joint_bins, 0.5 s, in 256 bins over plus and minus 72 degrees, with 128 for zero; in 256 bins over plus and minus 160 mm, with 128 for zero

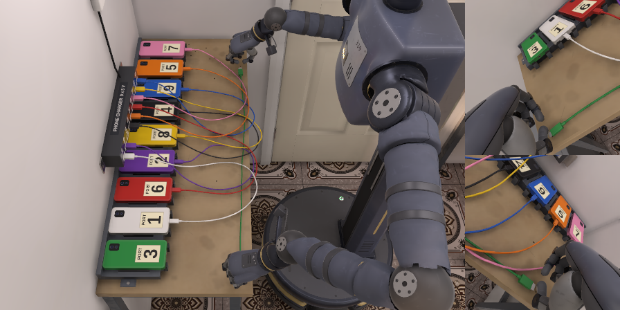R joints -26 23 16 123 21 -63 -5, 366 -378 43, 1 -16 -99, 100 5 0, 2, tips 18 34 106, 18 60 108, 7 44 74, -10 40 66, -21 39 59. L joints 37 85 -89 120 3 -35 87, 371 373 40, 0 0 -100, -100 1 0, 1, tips 17 -35 107, 18 -59 108, 6 -44 74, -10 -40 66, -21 -39 60. Torso joints 821. Base. Camera 398 789 1144, 0 -58 -82, -100 0 0

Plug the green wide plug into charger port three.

128 126 125 118 127 139 124 29 128 125 128 127 130 128 128 128 128 128 128 128 128 128 128 131 117 119 126 121 114 143 2 128 128 128 128 128 128 128 128 128 128 128 128 128 128 128 127 128 128 128
